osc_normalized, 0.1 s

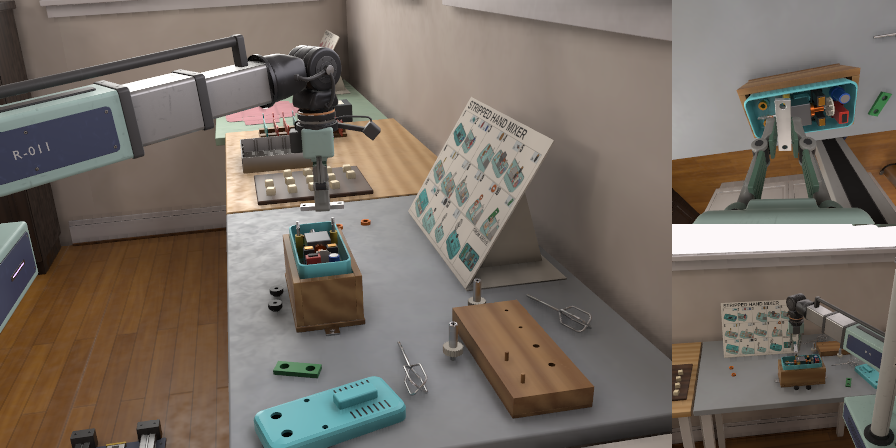R 610 316 178, 0 0 -100, -12 -99 0, 17. Base. Camera 493 -791 562, 12 93 -36, 99 -14 -5

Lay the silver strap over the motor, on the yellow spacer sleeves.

[-0.017, -0.007, -0.017, 0.001, 0.000, 0.030, 0.81, 0.000, 0.000, 0.000]
